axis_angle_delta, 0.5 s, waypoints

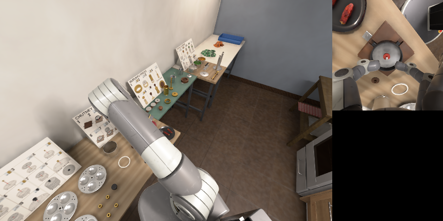R 496 18 69, -6 2 -100, -94 33 6, 34, tips 0 -30 158, 30 124 157, 0 27 160, -30 125 157. Base. Camera 12 122 975, 61 -30 -74, -44 -90 0

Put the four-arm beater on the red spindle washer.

position: 7.0 1.9 2.8; rotation: 0.01 -0.99 -0.11 14.1; gripper: 3.6; thumb: 0.0 -0.1 0.0; index: 0.0 -0.1 0.1; middle: 0.0 0.1 0.0; ring: 0.0 0.0 0.1
base: 0.0 0.0 0.0
